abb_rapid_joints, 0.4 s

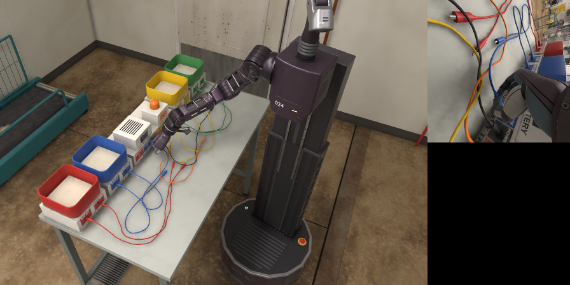R joints -23 32 24 88 29 -45 -42, 290 -508 30, -11 -52 -84, 95 19 -24, 1, tips 14 29 91, 15 47 92, 5 38 52, -9 37 46, -19 35 42. Torso joints 839. Base. Camera 1134 376 1262, -59 -40 -70, -59 80 4
MoveAbsJ [-23.0,31.6,23.7,87.9,28.9,-45.0,-41.9], vmax, fine, tool0;
g_MoveTo 0.9;
Set_thumb [14.4,29.2,91.5];
Set_index [15.3,47.4,92.2];
Set_middle [5.5,38.0,52.1];
Set_ring [-9.0,36.7,46.4];
Set_little [-19.1,35.4,42.2];
Set_torso [838.9];
Set_base [0.0,0.0,0.0];

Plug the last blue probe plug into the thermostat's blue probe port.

MoveAbsJ [-22.5,32.2,23.2,86.1,30.1,-43.4,-42.9], vmax, fine, tool0;
g_MoveTo 0.0;
Set_thumb [16.4,40.3,85.5];
Set_index [17.3,37.4,86.3];
Set_middle [5.5,38.0,52.0];
Set_ring [-9.2,36.8,46.2];
Set_little [-18.0,35.4,42.5];
Set_base [0.1,0.0,0.0];
